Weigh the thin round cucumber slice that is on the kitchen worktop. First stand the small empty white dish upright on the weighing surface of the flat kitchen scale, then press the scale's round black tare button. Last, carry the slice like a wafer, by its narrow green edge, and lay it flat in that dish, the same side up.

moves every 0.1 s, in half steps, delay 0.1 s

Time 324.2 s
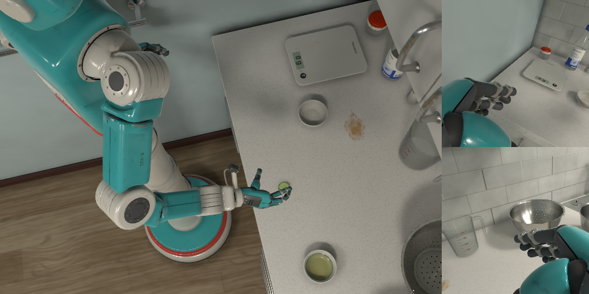C569 R514749323552550569581497441064t510492581i514569582m503570583r492570580l481569568e446695301 L442765410576545452450493414063t510508581i514431582m503430583r492430580l481431568e379707401

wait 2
Rr500493501l500499501
Ri501500500m501500500r500472496l501484505
Ri502500500r501460481l504464497
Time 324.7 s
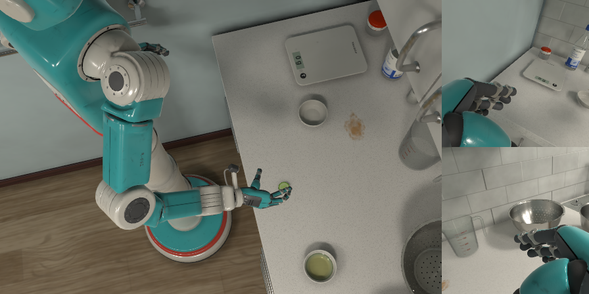C569 R514749323552550569581497441064t510492581i514569582m503570583r492566581l481568568e446695301 L442765410576545452450493414063t510508581i514431582m503430583r492430580l481431568e379707401

Rm501500500r502466465l505459479
Rm501500500r502483468l503473470
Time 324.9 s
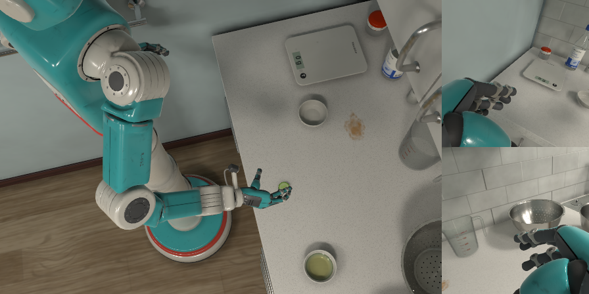C569 R514749323552550569581497441064t510492581i515569582m503570583r492536570l484542571e446695301 L442765410576545452450493414063t510508581i514431582m503430583r492430580l481431568e379707401

Rr501496481l501492475
Rr500500494l500500489
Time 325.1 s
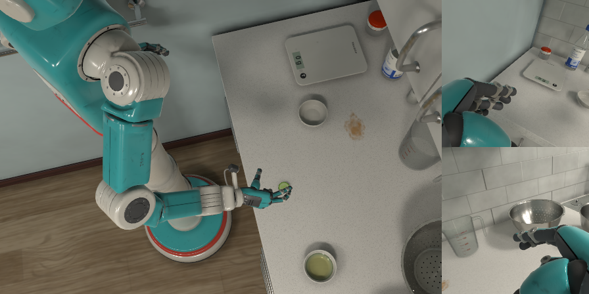C569 R514749323552550569581497441064t510492581i516569582m504570583r494526547l486525547e446695301 L442765410576545452450493414063t510508581i514431582m503430583r492430580l481431568e379707401

Rt500501500i500499500m500499500r500500498l500501495
R501494508497498499500t500514501i500486501m500488500
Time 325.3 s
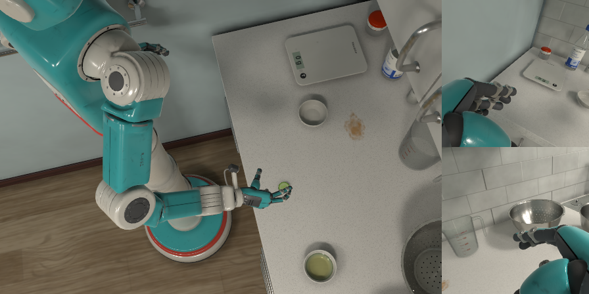C569 R514749323552550569581497441064t510492581i516569582m504570583r494526544l486525541e446695301 L442765410576545452450493414063t510508581i514431582m503430583r492430580l481431568e379707401

R506486521493494498500t500514501
R513472544487490494500t500513500i500488500m500488500
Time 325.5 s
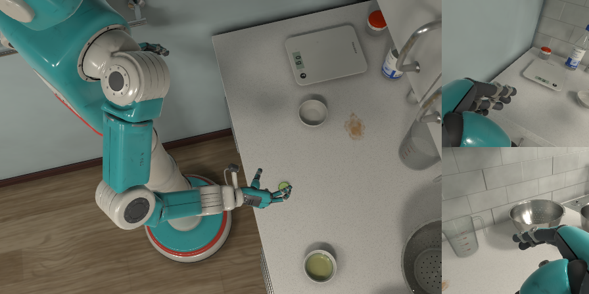C569 R514748325552551569581496442054t510499582i516562583m504564583r494526544l486526540e445695302 L442765410576545452450493414063t510508581i514431582m503430583r492430580l481431568e379707401

R520458565481484490500t500510500i500490500m500488500
R525446583477480490500t500505500i500498500m500496500
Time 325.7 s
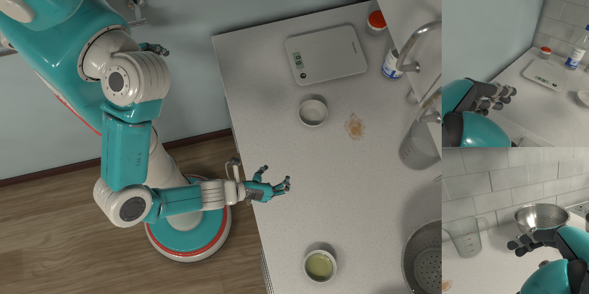C569 R516745330550553568584491446040t510507582i516555583m504557583r494526544l486526539e442698306 L443765410576545452450493414063t510508581i514431582m503430583r492430580l481431568e379707401

R526440591472478489500t501519496i499490498m500490497r500500499l501500499
R527440593472476487500t500505499i500497499m500497499r499500500l501500500e491540585 L499500503
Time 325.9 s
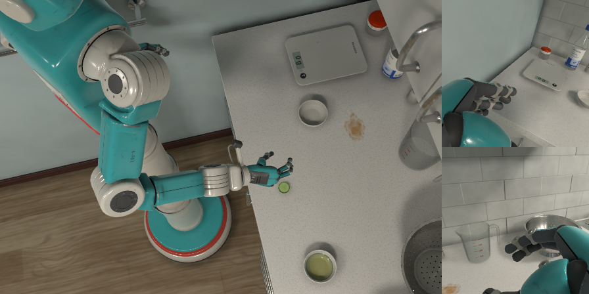C569 R519739339547557567587483454032t510511582i516552583m504552583r494526544l486526539e438703317 L442765410576545452450493414063t510508581i514431582m503430583r492430580l481431568e379707401

R528442592472476487500t501518495i499489498m500490498r500500499l500500499e514530559
R530440591472478489500t500496501i500502500m500501501r500500501l500500501e529524542
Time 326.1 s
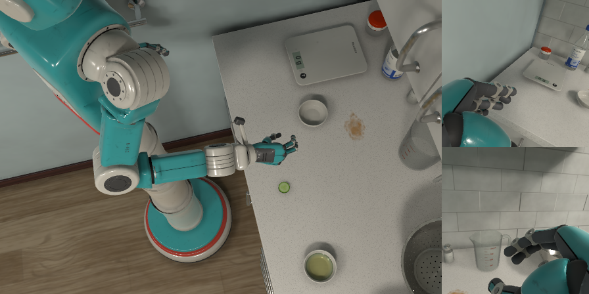C569 R521733349544562565590474464019t510519581i515547582m504548581r493526543l486526539e440707324 L442765410576545452450493414063t510508581i514431582m503430583r492430580l481431568e379707401

R530440589472478489500t500494502i500502501m500501502e542522531
R529440587472476487500m500503501e556520519
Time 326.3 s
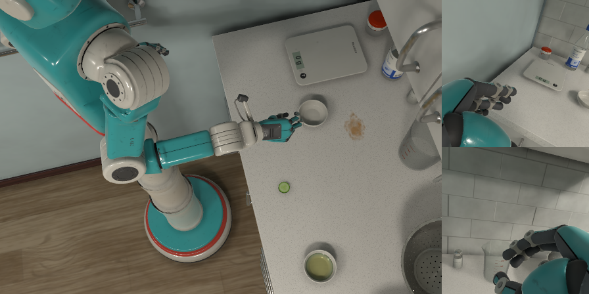C569 R524726359541567561591468474014t511522580i515545582m504546582r494526543l486526539e444709327 L442765410576545452450493414063t510508581i514431582m503430583r492430580l481431568e379707401

R528440590472476487500e573516513
R524442587472478487500e586510508
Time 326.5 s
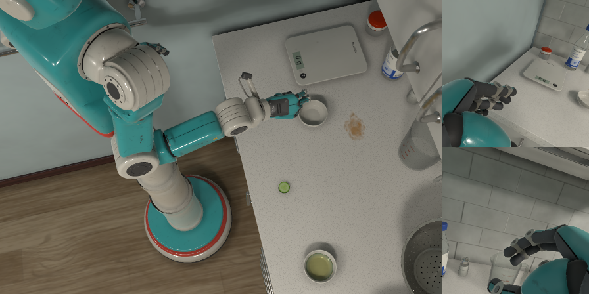C569 R528720368539572557591461486023t510515582i515548583m504548583r494526544l486526540e451711329 L442765410576545452450493414063t510508581i514431582m503430583r492430580l481431568e379707401

R523444583474480488500e598502504
R519456568479482491500e586496508
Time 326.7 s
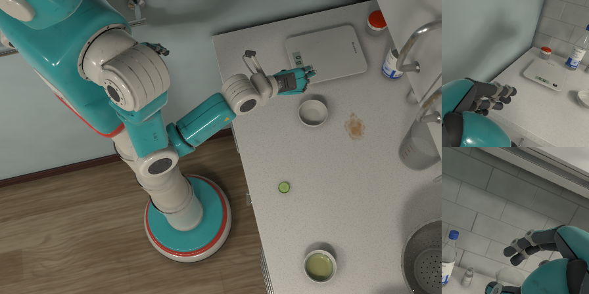C569 R530716375539575554590457494024t510514582i515548583m504548582r494526544l486526540e456711329 L443765410576545452450493414063t510508581i514431582m503430583r492430580l481431568e379707401

R513470544485488493500e559494514
R505482524490494497500e529496515
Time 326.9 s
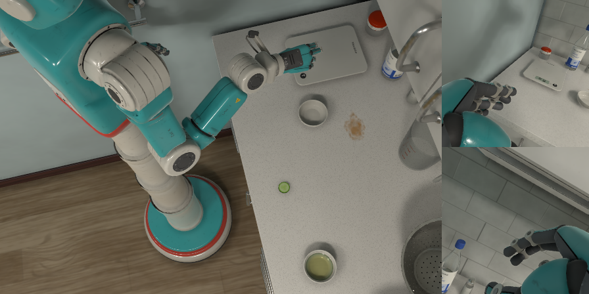C569 R533710384538578549588454505024t510514582i515548583m504548582r494526544l486526540e468711331 L443765410576545452450493414063t510508581i514431582m503430583r492430580l481431568e379707401

hold
R497498499500498500500
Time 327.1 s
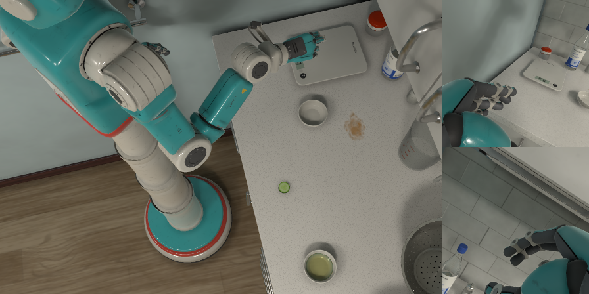C569 R533709386538579548588453508024t510514582i515548583m504548582r494526544l486526540e469711332 L443765410576545452450493414063t510508581i514431582m503430583r492430580l481431568e379707400

hold
hold
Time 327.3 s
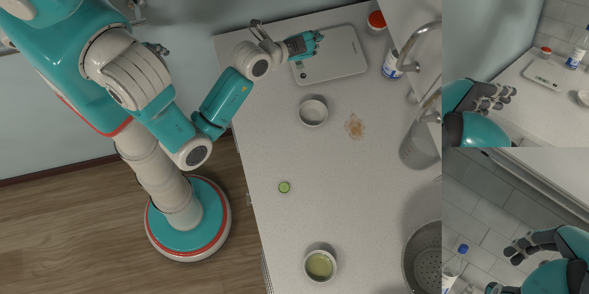C569 R533709386538579548588453508024t510514582i515548583m504548582r494526544l486526540e470710332 L442765410576545452450493414063t510508581i514431582m503430583r492430580l481431568e379707400

hold
hold
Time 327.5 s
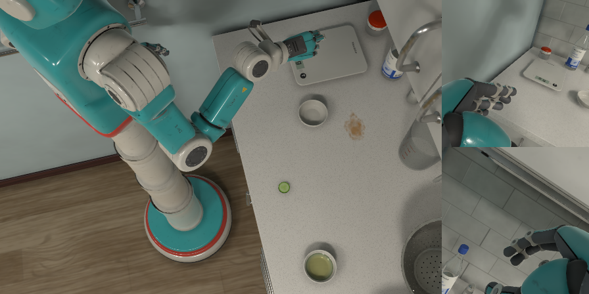C569 R533709386538579548588453508024t510514582i515548583m504548582r494526544l486526540e470710332 L443765410576545452450493414063t510508581i514431582m503430583r492430580l481431568e379707401

R497500499 L497500499
R497506499e496510506 L497506499e499506503
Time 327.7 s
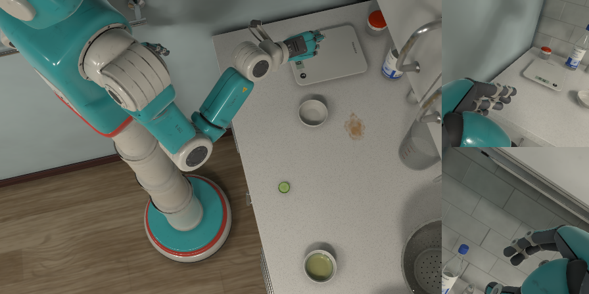C569 R533709386538579548588453508024t510514582i515548583m504548582r494526544l486526540e470710332 L443765410576545452450493414063t510508581i514431582m503430583r492430580l481431568e379707401

R497514499e495518508 L497514499e499516503
R497520499e497526508 L499520498e499522503
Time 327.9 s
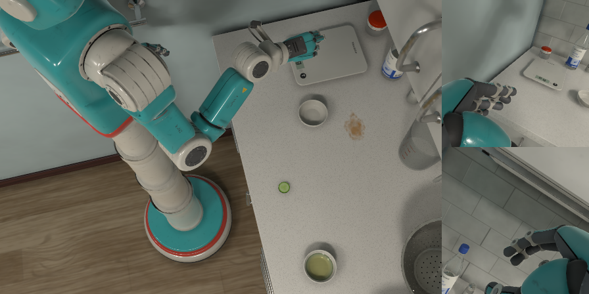C569 R533711386538579548588453508024t510514582i515548583m504548582r494526544l486526540e469712333 L442766410576545452450493414063t510508581i514431582m503430583r492430580l481431568e379708401

R497526499e497532508 L499528498e499528503
R499534498e497538508 L497536499e499536503
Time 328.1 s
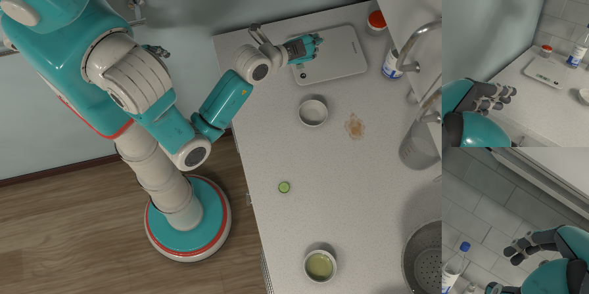C569 R533713386538579548588453508024t510514582i515548583m504548582r494526544l486526540e468716333 L443769410576545452450493414063t510508581i514431582m503430583r492430580l481431568e379711401

R499540498e497542508 L497542499e501542502
R499546496e494544507 L499546498e505544502
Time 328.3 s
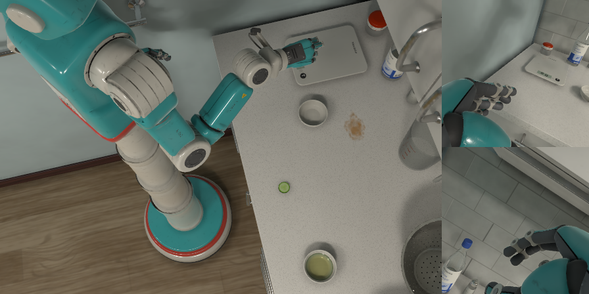C569 R533717386538579548588453508024t510514582i515548583m504548582r494526544l486526540e468718334 L442773410576545452450493414063t510508581i514431582m503430583r492430580l481431568e379713401

R497552497e491544505 L499552498e511546502
R497550499e493544505 L497550499e510546503
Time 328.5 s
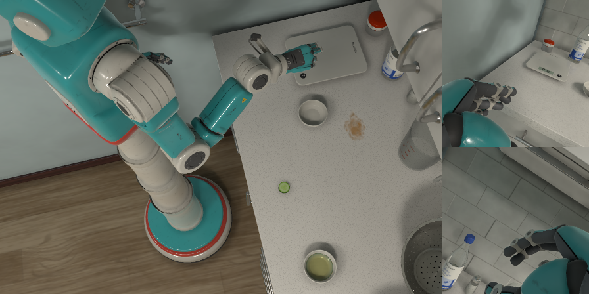C569 R533722386537579548588453508024t510514582i515548583m504548582r494526544l486526540e468722334 L443778410576544452450493414063t510508581i514431582m503430583r492430580l481431568e380718401

R497542499e498544505 L499544498e503542501
R499542498e498544505 L499542498e501542502
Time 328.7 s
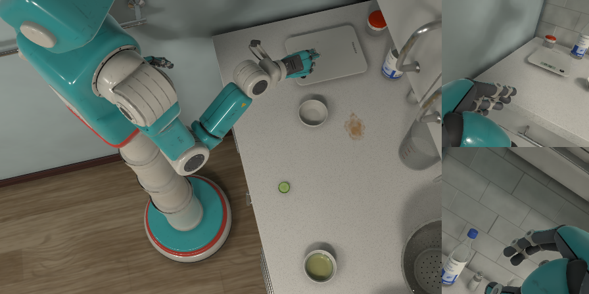C569 R533728386538579548588453508024t510514582i515548583m504548582r494526544l486526540e466729335 L443785410576545452450493414063t510508581i514431582m503430583r492430580l481431568e381725402

R499542498e498544505 L499542498e501542502
R497540499e500542504 L497540499e499542503
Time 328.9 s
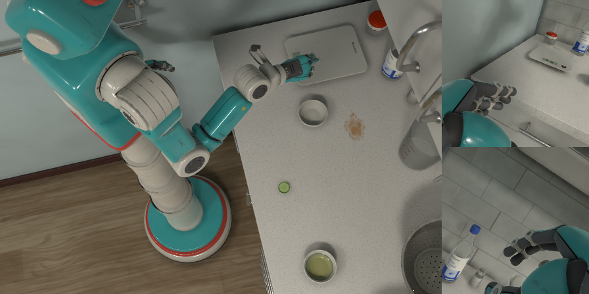C569 R533733386537579548588453508024t510514582i515548583m504548582r494526544l486526540e466734335 L443789410576545452450493414063t510508581i514431582m503430583r492430580l481431568e381730402

R497540499e499542503 L497540499e498542501
R499542496e499542503 L497542499e501542502
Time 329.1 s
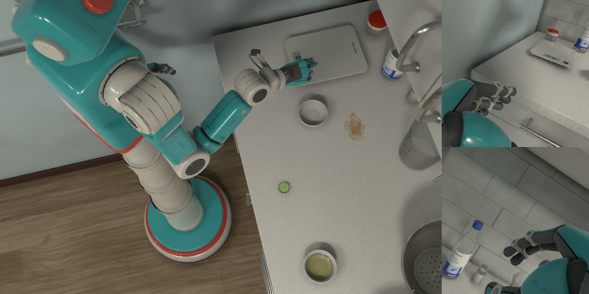C569 R533738386537579548588453508024t510514582i515548583m504548582r494526544l486526540e466739336 L442794410576545452450493414063t510508581i514431582m503430583r492430580l481431568e381734402

R499540496e499542503 L499542498e501542502
R499538498e500542504 L499538498e498540501
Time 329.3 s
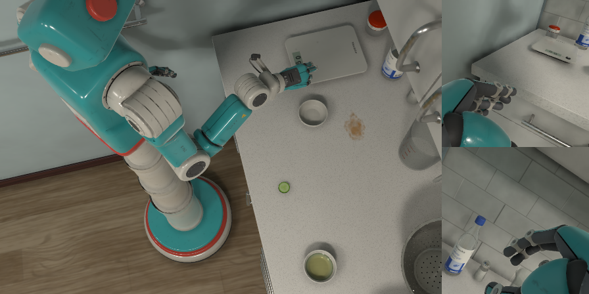C569 R533742386537579548588453508024t510514582i515548583m504548582r494526544l486526540e466743336 L442798410576545452450493414063t510508581i514431582m503430583r492430580l481431568e381739402

R499540498e500542504 L499540498e501542502
R497542499e499542503 L497542499e501542502
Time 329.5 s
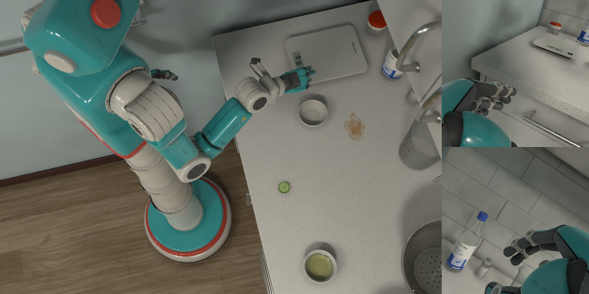C569 R533746386538579548588453508024t510514582i515548583m504548582r494526544l486526540e466748336 L442802410576545452450493414063t510508581i514431582m503430583r492430580l481431568e381743402

R497540499e499542503 L499542498e501542502
R497538499e500542504 L499540498e498540501
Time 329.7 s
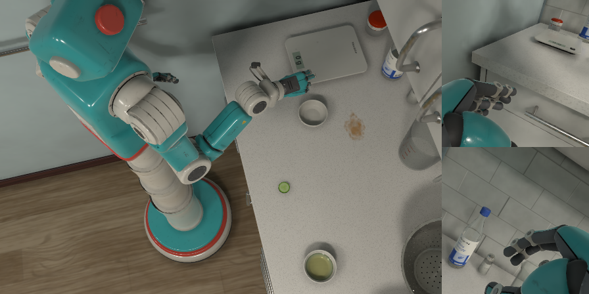C569 R533751386537579548588453508024t510514582i515548583m504548582r494526544l486526540e465752336 L442807410576545452450493414063t510508581i514431582m503430583r492430580l481431568e381747402

R499542498e497542503 L499542498e501542502
R499542498e499542503 L497542499e501542502
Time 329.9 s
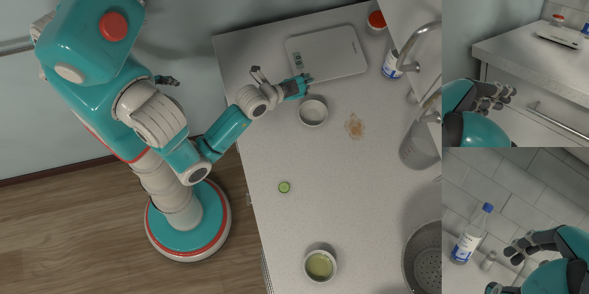C569 R533755386538579548588453508024t510514582i515548583m504548582r494526544l486526540e465757337 L443812410576545452450493414063t510508581i514431582m503430583r492430580l481431568e381752402

R499540498e499542503 L497540499e499542503
R497538499e499542503 L499538498e496540501
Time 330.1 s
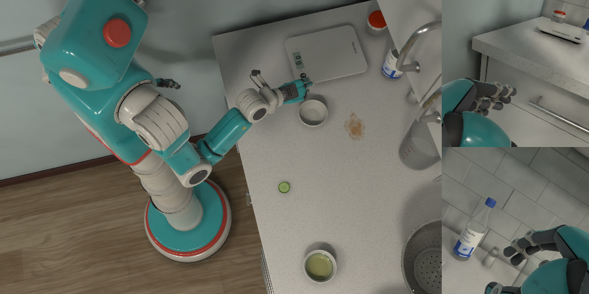C569 R533760386538579548588453508024t510514582i515548583m504548582r494526544l486526540e465761337 L442816410576545452450493414063t510508581i514431582m503430583r492430580l481431568e381756402

R497542497e499542503 L499542498e501542502
R497542497e499542503 L497542499e501542502
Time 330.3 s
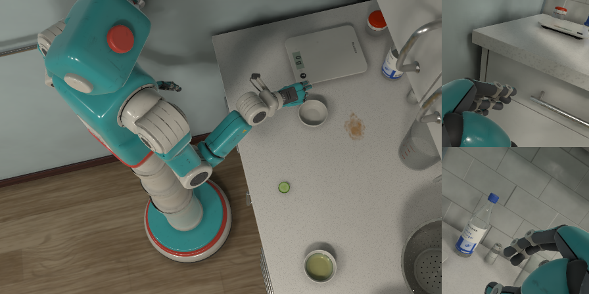C569 R533764386538579548588453508024t510514582i515548583m504548582r494526544l486526540e465766337 L442820410576545452450493414063t510508581i514431582m503430583r492430580l481431568e381761403

R499542498e500542504 L497542499e501542502
R499538498e500542504 L499540498e498540501
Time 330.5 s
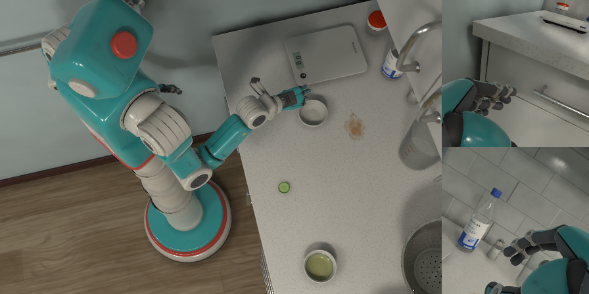C569 R533769386537579548588453508024t510514582i515548583m504548582r494526544l486526540e465770337 L442825410576545452450493414063t510508581i514431582m503430583r492430580l481431568e381765403

R499540498e500542504 L499540498e501542502
R499540498e499542503 L499540498e501542502
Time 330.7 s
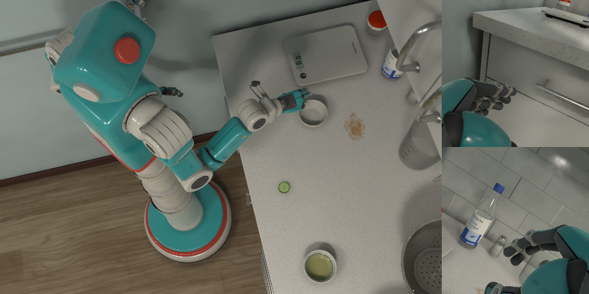C569 R533773386537579548588453508024t510514582i515548583m504548582r494526544l486526540e465775338 L442829410576545452450493414063t510508581i514431582m503430583r492430580l481431568e381770403

R499540498e499542503 L497540499e501542502
R497540499e499542503 L498540501e501540502
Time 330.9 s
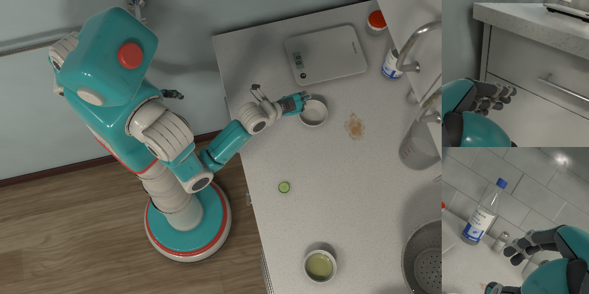C569 R533778386537579548588453508024t510514582i515548583m504548582r494526544l486526540e464779338 L442834410576545452450493414063t510508581i514431582m503430583r492430580l481431568e381774403

R497542499e499542503 L500542500e501542502
R499542498e500544504 L499542498e501542502
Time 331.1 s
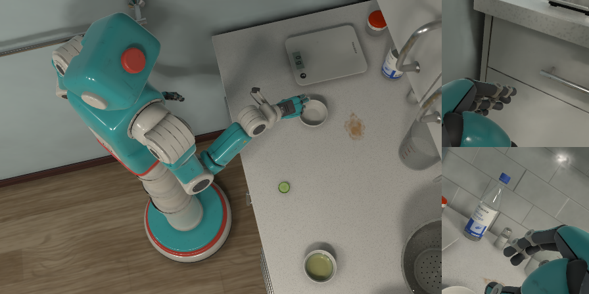C569 R533782386537579548588453508024t510514582i515548583m504548582r494526544l486526540e464784338 L442838410576545452450493414063t510508581i514431582m503430583r492430580l481431568e381778403

R499542498e500544504 L499542498e501542502
R499540498e500542504 L499540498e501542502
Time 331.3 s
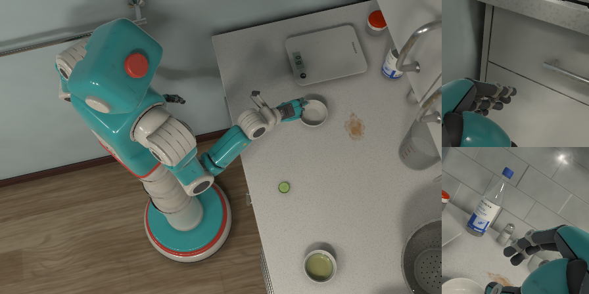C569 R533787386537579548588453508024t510514582i515548583m504548582r494526544l486526540e464789339 L442843410576545452450493414063t510508581i514431582m503430583r492430580l481431568e381783403

R499540498e500542504 L499540498e501540502
R497538499e500542504 L499540498e499540503
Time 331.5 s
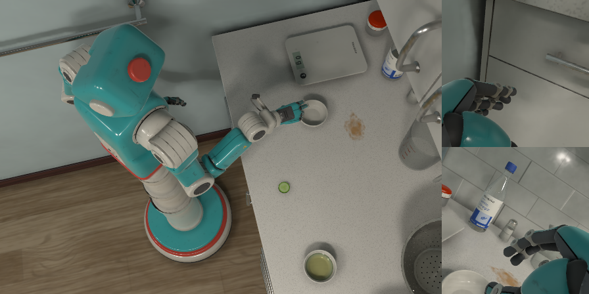C569 R533791386537579548588453508024t510514582i515548583m504548582r494526544l486526540e464793339 L442847410576545452450493414063t510508581i514431582m503430583r492430580l481431568e381787403

R497534499e500544504 L499536498e495540504
R499528498e505544507 L499530498e488536502
